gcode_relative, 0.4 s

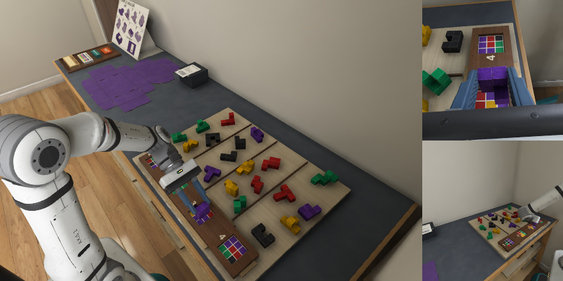R 358 -91 101, -17 -83 -52, -98 21 0, 37. Camera 89 -397 725, 54 49 -69, 62 -78 -6

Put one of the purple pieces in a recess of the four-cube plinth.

G91 G1 X-1.8 Y1.8 Z-11.2 A-1.0 B0.3 C-1.0 S27.0
